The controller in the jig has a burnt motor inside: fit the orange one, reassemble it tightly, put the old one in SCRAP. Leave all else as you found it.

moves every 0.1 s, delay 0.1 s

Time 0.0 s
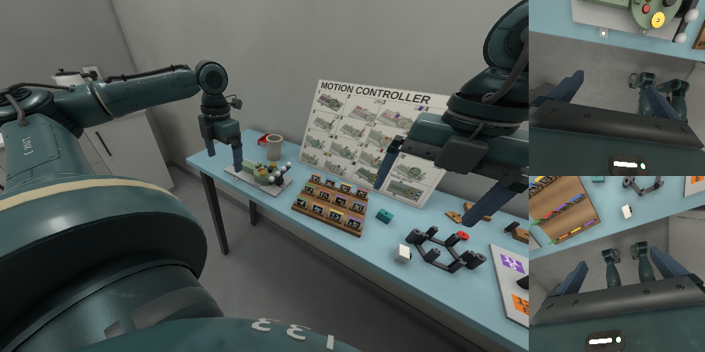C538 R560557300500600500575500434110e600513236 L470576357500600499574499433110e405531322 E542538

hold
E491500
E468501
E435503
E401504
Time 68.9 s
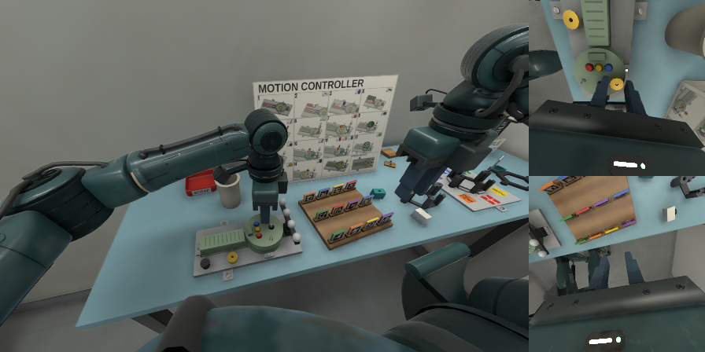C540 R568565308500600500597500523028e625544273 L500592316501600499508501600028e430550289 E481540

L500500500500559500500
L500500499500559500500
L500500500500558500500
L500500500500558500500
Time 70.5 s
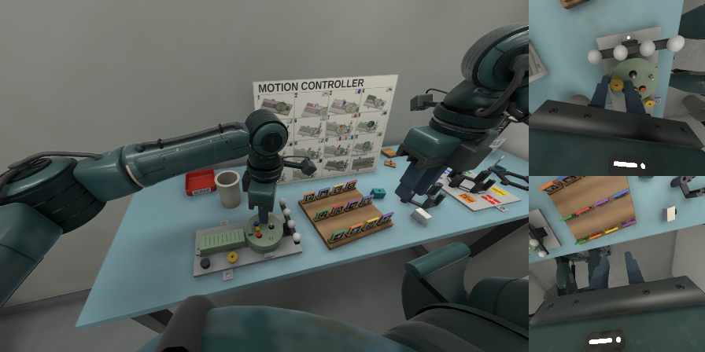C540 R568565308501600500597500523028e625544273 L500593316500600500473500404028e429546289 E481540

L500500500500559500500
L500500500500558500500
L500500500500558500500
L500500500500559500500e500498500
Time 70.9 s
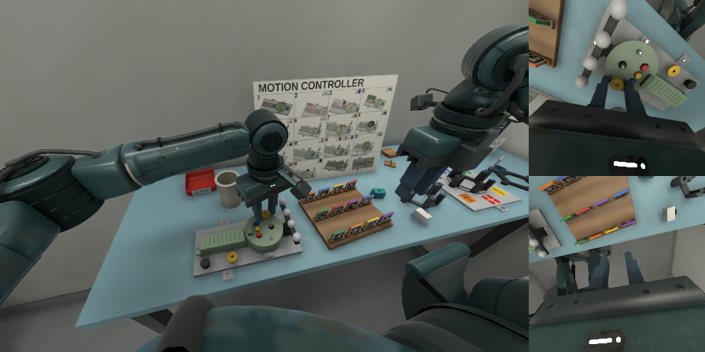C540 R568565308501600500597500523028e625543273 L500592316500600500410500456028e429545289 E481540

L500500500500559500500
L500499500500559500500
L500500500500555500500
L500500500500535500500
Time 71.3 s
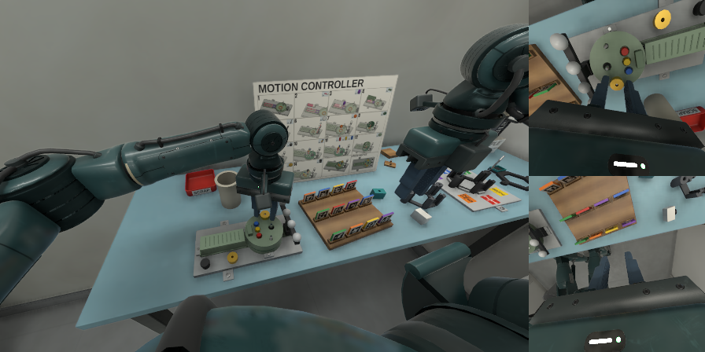C540 R568565308500600500597500523028e625544273 L500593316500600499407500538028e429545289 E481540

L500500500500514500500
hold
hold
L500500500500497500472
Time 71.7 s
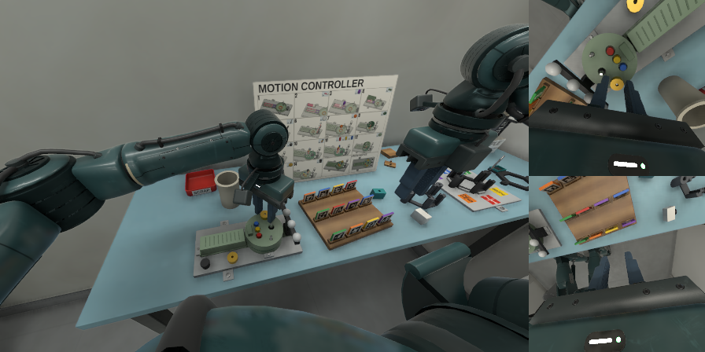C540 R568565308501600500597500523028e625544273 L500593316500600500423500564028e430545289 E481540

L500500500500491500500e499496500
L500500500500473500500
L500500500500454500500
L500500500500444500500
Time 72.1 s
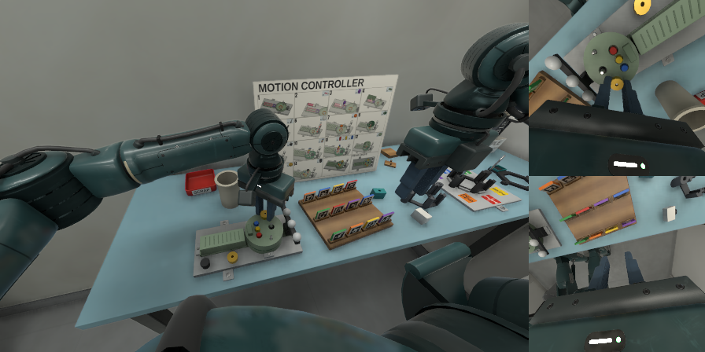C540 R568565308501600500597500523028e625543273 L500592316500600500414500550020e429544289 E481540

L500500500500442500500
L500500500500441500500e500500500
L500500500500441500500
L500500500500441500500
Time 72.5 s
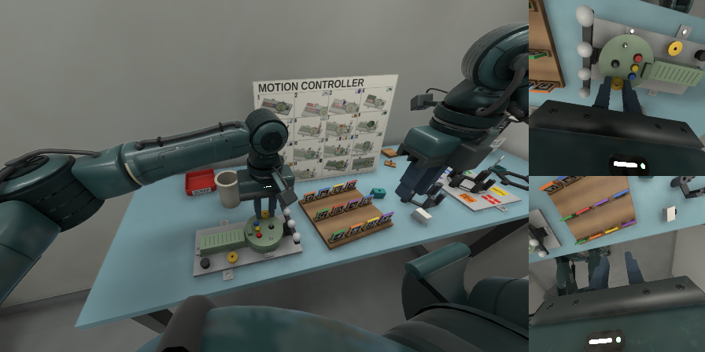C540 R568565308500600500597500523028e625543273 L500592316500600499404500471020e429545289 E481540

L500500500500441500500
L500500500500441500500e500500500
L500500500500441500500
L500500500500442500500
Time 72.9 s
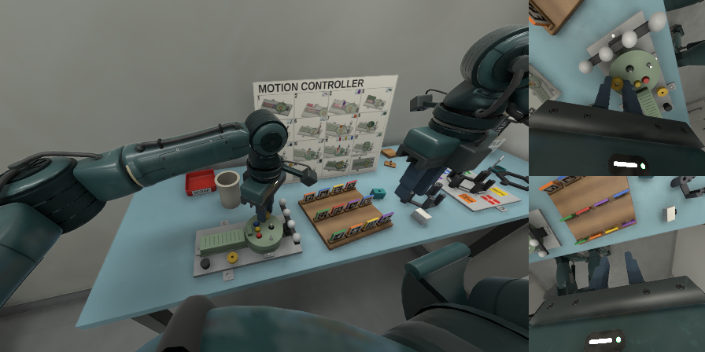C540 R568565308500600500597500523028e625544273 L500593316500600499458500409020e429546289 E481540

L500500500500442501500
L500500500500442501500e500498500
L500500500500442500500
L500500500500441500500
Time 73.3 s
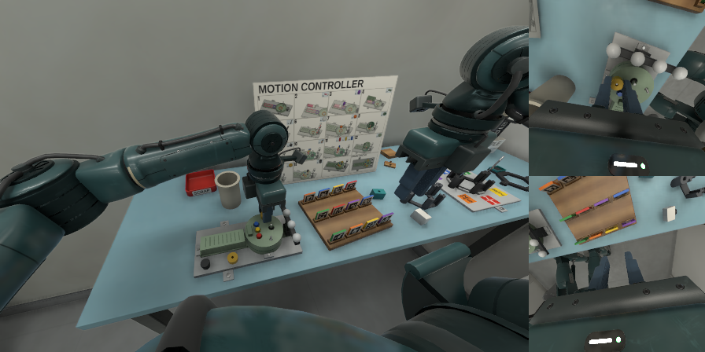C540 R568565308501600500597500523028e625544273 L500593316500600500539499408020e430546289 E481540

L500500500500441500500
L500500500500442500500
L500500500500442500500e500500500
L500500500500441500500
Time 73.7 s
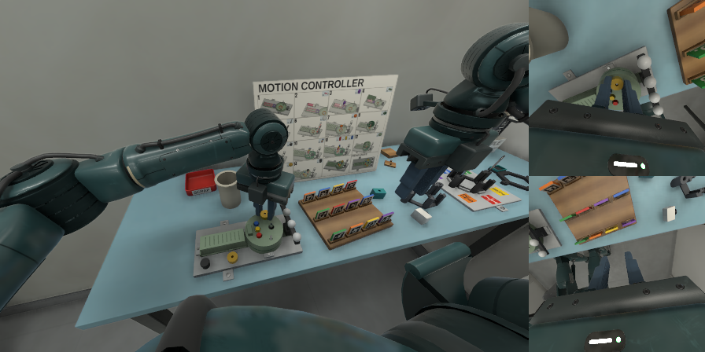C540 R568565308501600500597500523028e625543273 L500592316500600500594500467020e430547289 E481540

L500500500500441500500
L500500500500442500500
L500500500500442500500
L500500500500441500500e500501500
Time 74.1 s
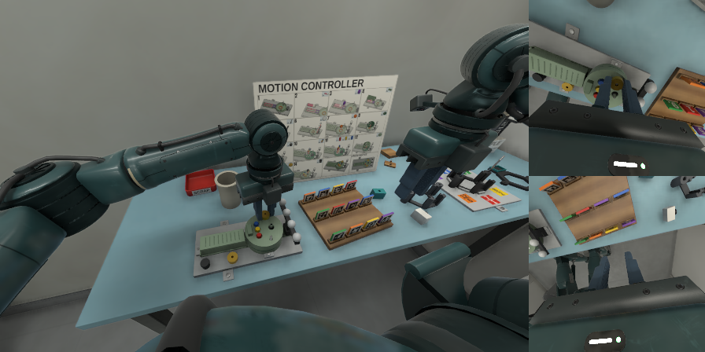C540 R568565308500600500597500523028e625544273 L500592316500600500588500548020e430548289 E481540

L500500500500441500500
L500500500500442500500
L500500500500445500500
L500500500499464500500
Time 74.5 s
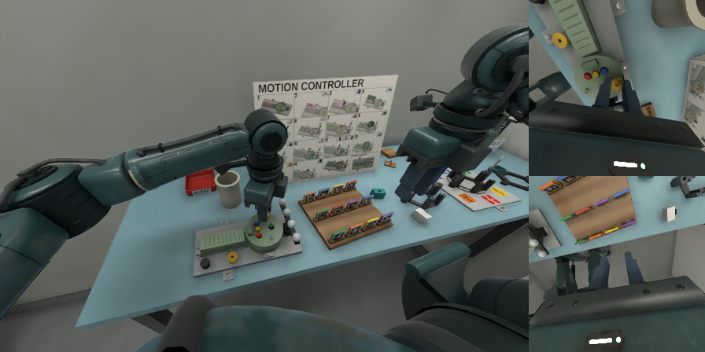C540 R568565308501600500597500523028e625544273 L500592316500600500523500597020e430549289 E481540

hold
hold
hold
L500500500500503500510
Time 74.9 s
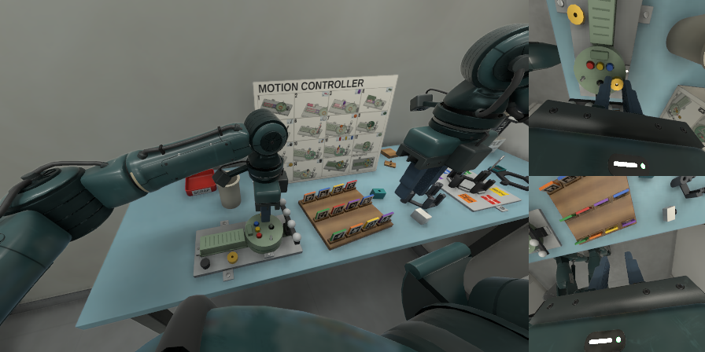C540 R568565308501600500597500523028e625544273 L500592316500600500491500600020e430550289 E481540

L500500500500509500508
L500500500499528500500e499496500
L500500500499546500500
L500499500500556500500
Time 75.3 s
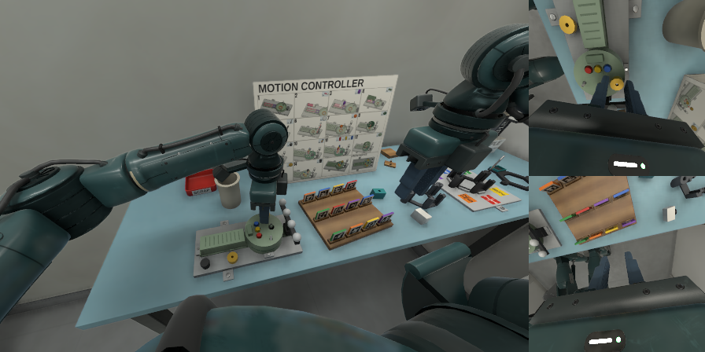C540 R568565308501600500597500523028e625544273 L500592316500600499518501598028e430550289 E481540

L500500499500558500500
L500500500500559500500e499496500
L500500500500559500500
L500500500500559500500
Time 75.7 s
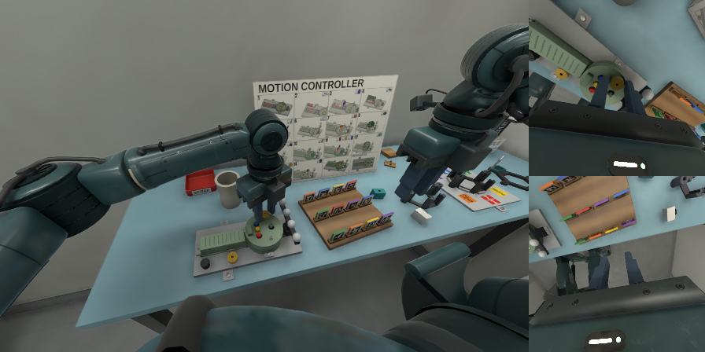C540 R568565308501600500597500523028e625544273 L500592316500600500585500553028e430548289 E481540

L500500500500559500500
L500500500500559500500e499495500
L500500500500558500500
L500500500500558500500
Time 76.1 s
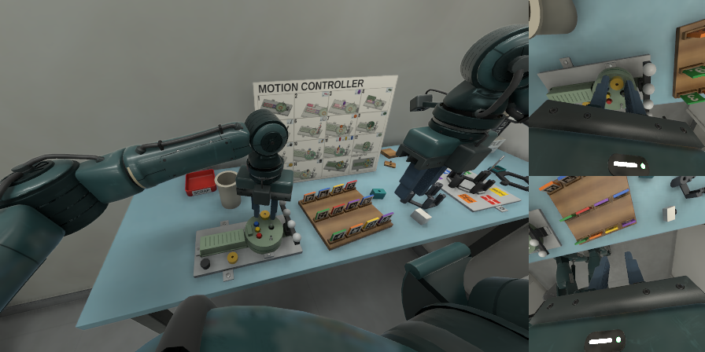C540 R568565308500600500597500523028e625544273 L500593316500600500596500472028e430547289 E481540

L500500500499558500500
L500500500499559500500
L500500500500559500500
L500500500500559500500e499495500
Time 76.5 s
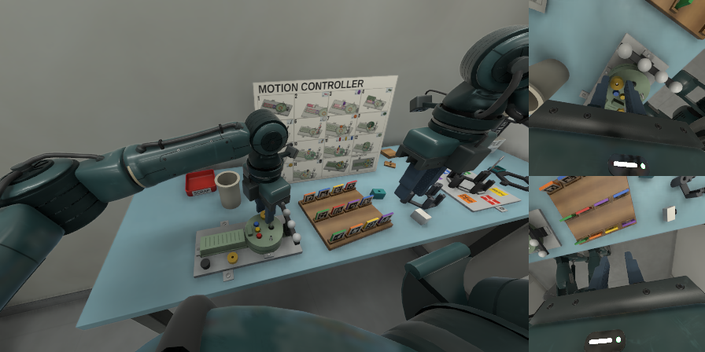C540 R568565308500600500597500523028e625544273 L500593316500600499544499410028e430547289 E481540

L500500500500558500500
L500500500500558500500
L500500500500559499500
L500500500500559499500
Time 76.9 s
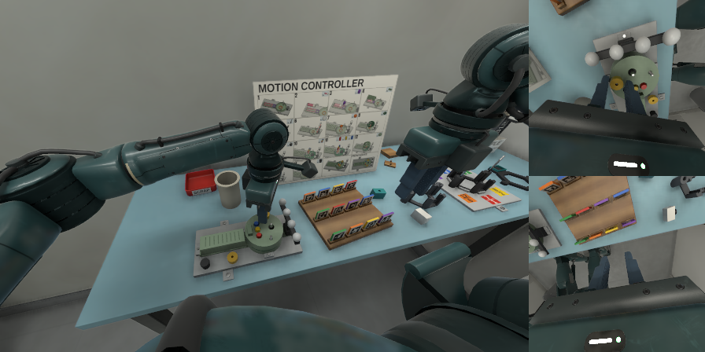C540 R568565308501600500597500523028e625544273 L500592315500600499463499407028e430545289 E481540

L500500500500559500500
L500500500500558500500e500497500
L500500500500558500500
L500500500500559500500
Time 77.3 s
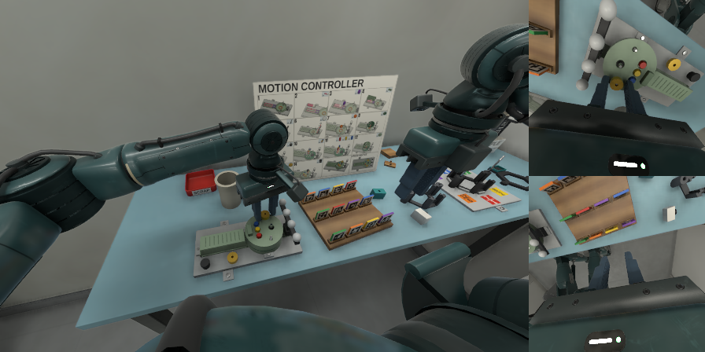C540 R568565308500600500597500523028e625544273 L500593316500600499406500466028e429546289 E481540

L500500500500559500500
L500500500500558499500
L500500500500554499500e498495500
L500500500500535500500
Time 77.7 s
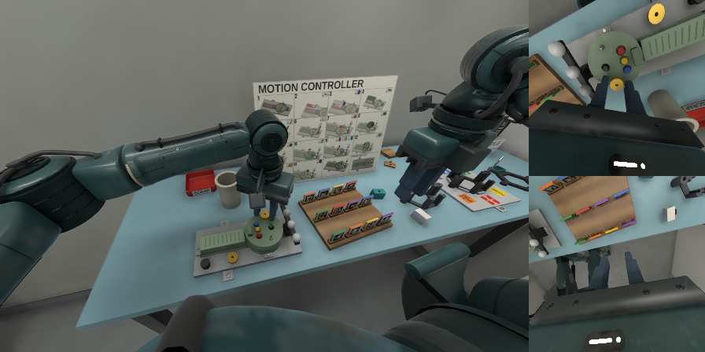C540 R568565308500600500597500523028e625544273 L500593315500600499411501546028e429546289 E481540

hold
L500500500500502500500
hold
L500500500500500500472
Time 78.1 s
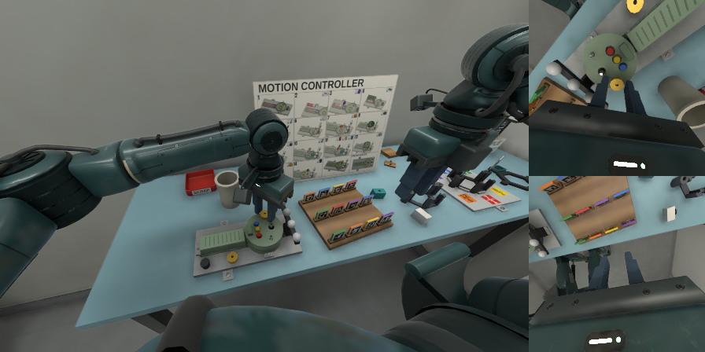C540 R568565308501600500597500523028e625544273 L500592315500600499423500564028e429544289 E481540

L500500500500497500500
L500500500500491500500
L500500500500473500500
L500500500500454500500
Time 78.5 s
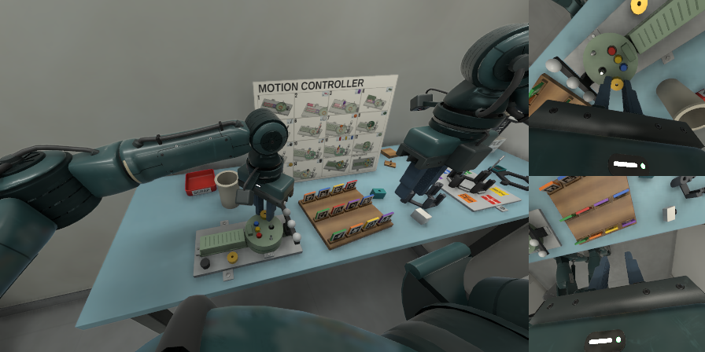C540 R568565308501600500597500523028e625544273 L500592315500600499418500557020e429544289 E481540

L500500500500444500500
L500500500500441500500
L500500500500441500500
L500500500500441501500e501500500
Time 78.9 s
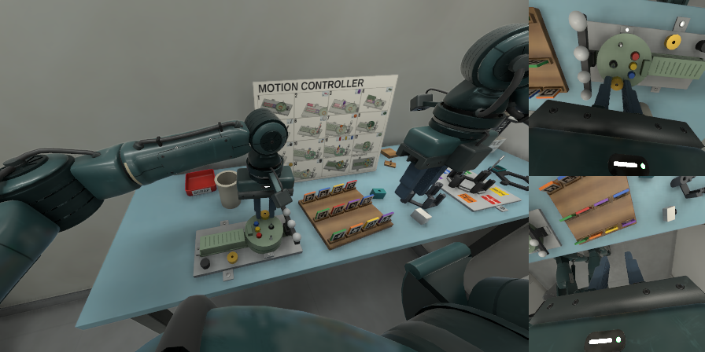C540 R568565308500600500597500523028e625544273 L500592315500600499402500482020e429545289 E481540

L500500500500441501500
L500500500500441501500
L500500500500442501500e500498500
L499500500500441500500
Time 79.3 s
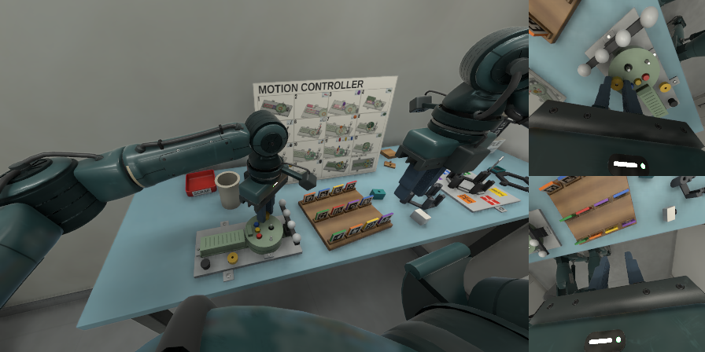C540 R568566308500600500597500523028e625544273 L500593316500600500448500414020e429546289 E481540

L499500500500442500500
L499499500500441500500
L499499500500442500500
L499499500500442500500e500501500
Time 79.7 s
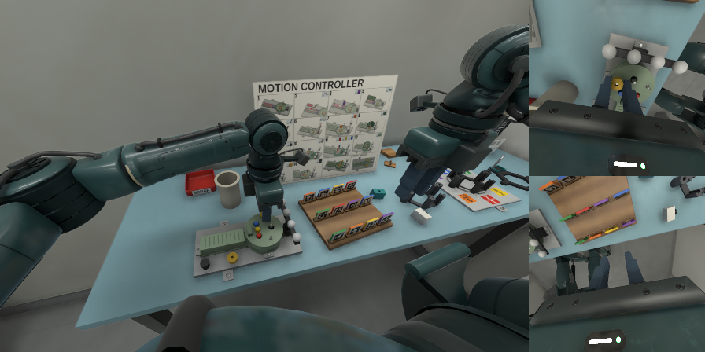C540 R568565308500600500597500523028e625544273 L500592316500600500529500404020e429546289 E481540

L499499500500441500500
L500499499499441500500
L500499499499441500500e500500500
L500499499500441500500
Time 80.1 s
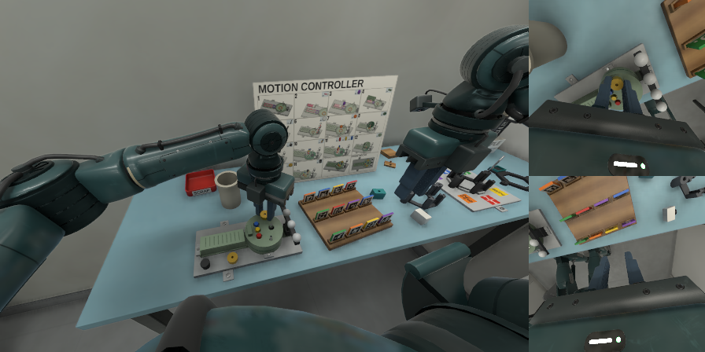C540 R568565308500600500597500523028e625544273 L500592316500600500591499458020e430547289 E481540

L500499499500442500500
L500499499499442500500
L500499499499442500500
L500499499500441500500e500500500
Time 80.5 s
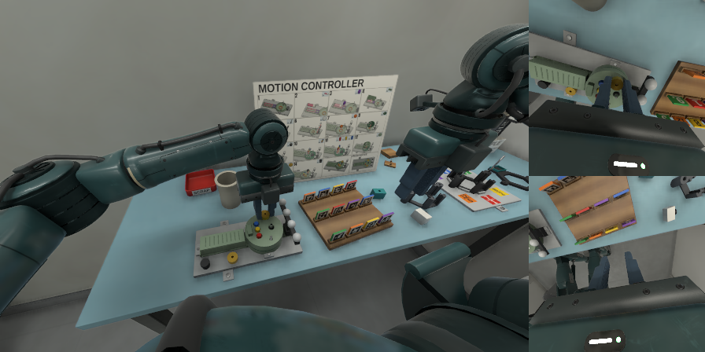C540 R568565308501600500597500523028e625544273 L500592316500600500592500539020e430548289 E481540

L500499499500442500500
L500499499500441500500
L500499499500441500500
L500499499500446500500e500501500
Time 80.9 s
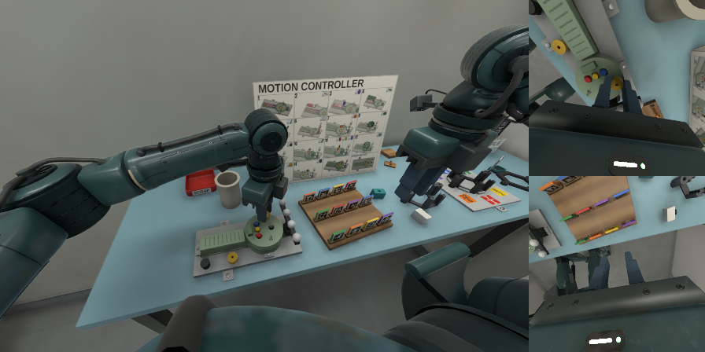C540 R568565308500600500597500523028e625544273 L500592316500600500533500594020e430549289 E481540

L500499500500464500500
hold
hold
hold
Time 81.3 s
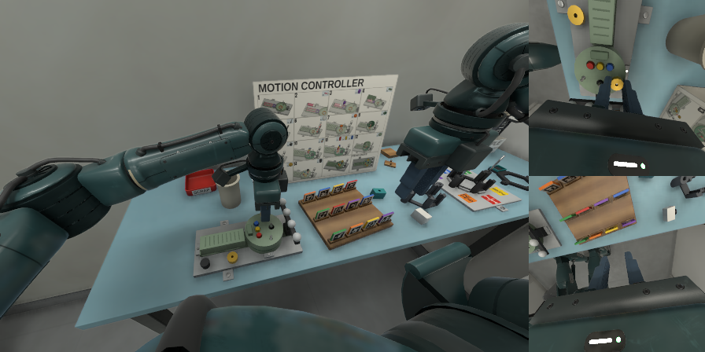C540 R568565308501600500597500523028e625544273 L500592316500600500492500600020e430549289 E481540

hold
hold
L501499500
hold
L501498500
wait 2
L501498500500503500510
L501498500500509500508
L500499500500527500500
L499501500499546500500
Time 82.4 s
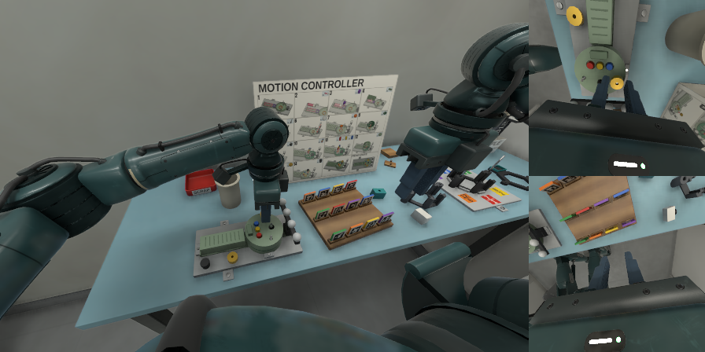C540 R568565308501600500597500523028e625543273 L500591316500600500497500600028e430549289 E481540

L499501500499556500500
L500500500500559500500e499495500
L500500500500559500500
L500500500500559500500
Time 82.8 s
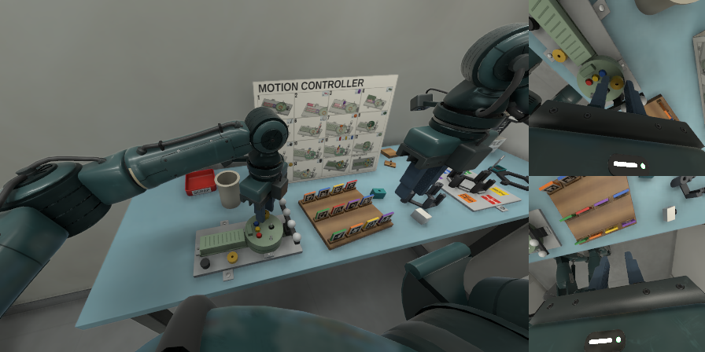C540 R568565308500600500597500523028e625544273 L500592316500600499564501577028e430548289 E481540

L500500500500558500500
L500500500500559499500
L500500500500558499500e498496500
L500500500500558500500
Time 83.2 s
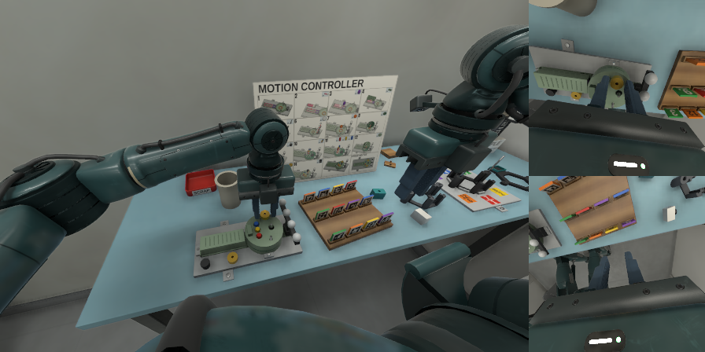C540 R568565308500600500597500523028e625544273 L500592316500600499600500503028e430548289 E481540

L500499500500559500500
L500500500500559500500
L500500500500559500500
L500500500500559500500e500497500
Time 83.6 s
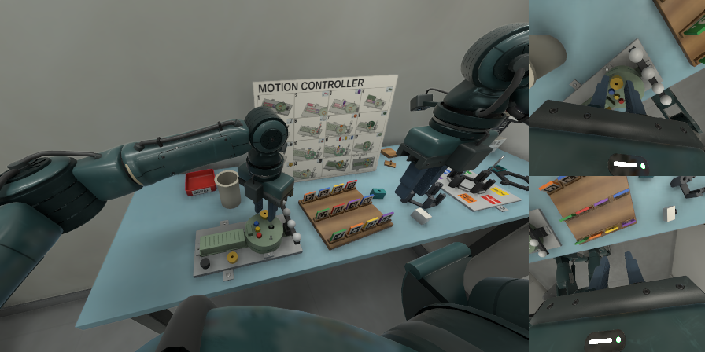C540 R568565308501600500597500523028e625544273 L500592316500600499570499428028e430546289 E481540

L500500500500558500500
L500500500500558500500
L500500500500559500500
L500500500500559500500
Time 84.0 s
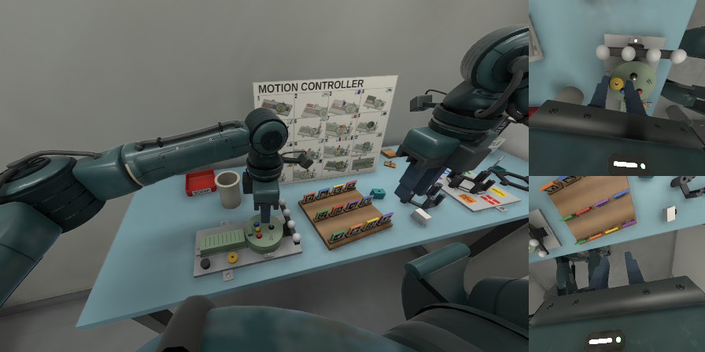C540 R568565308500600500597500523028e625544273 L500592316500600499493499400028e430546289 E481540

L500500500500558500500e499495500
L500500500500558500500
L500500501500559500500
L500500500500559499500
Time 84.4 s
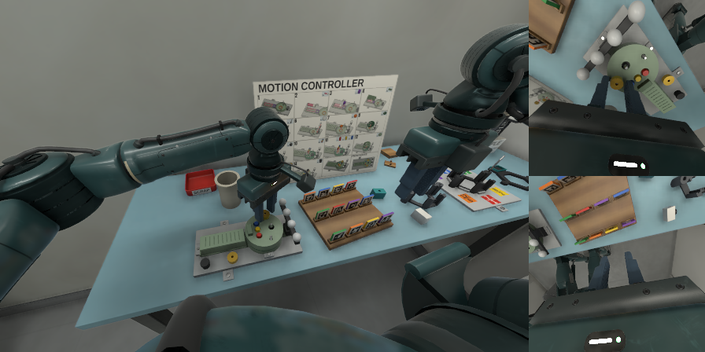C540 R568565308501600500597500523028e625544273 L500592316500600500421499438028e430544289 E481540

L500500500500559499500
L500500500500558500500
L500500500500558500500e500497500
L501500500500555500500
